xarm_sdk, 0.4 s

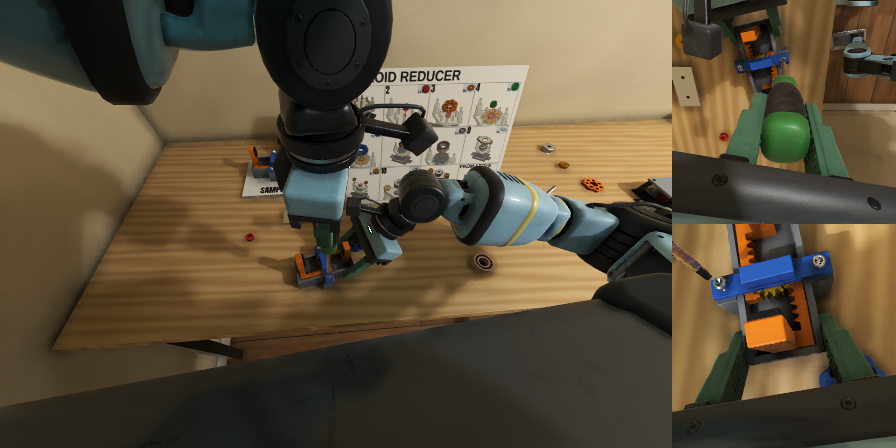R 404 -64 22, -8 61 -79, 99 14 0, 56. L 363 -26 218, -1 0 -100, -96 29 1, 29. Base. Camera 196 -11 466, 56 -9 -82, -16 -99 0
right.set_servo_cartesian([403.8, -63.6, 22.3, -179.9, -37.9, 97.8])
right.set_gripper_position(431)
left.set_servo_cartesian([362.8, -26.4, 218.0, 179.4, 0.0, -107.0])
left.set_gripper_position(223)
base.move(0.0, 0.0, 0.0)

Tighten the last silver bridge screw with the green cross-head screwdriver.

right.set_servo_cartesian([403.8, -63.5, 22.4, -179.9, -37.9, 97.7])
right.set_gripper_position(354)
left.set_servo_cartesian([363.8, -24.9, 204.9, 179.4, 0.0, -107.2])
left.set_gripper_position(0)
base.move(0.0, -0.1, 0.0)
